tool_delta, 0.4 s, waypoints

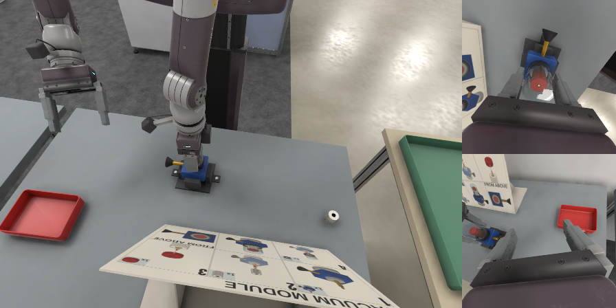R -318 423 369, 21 61 -77, -96 0 -26, 94. L -67 522 356, 0 100 0, 5 0 100, 58. Base. Camera 1449, 5 82 58, 100 -6 0

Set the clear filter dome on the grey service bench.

R500500500 L500500501499500594500 B500500500
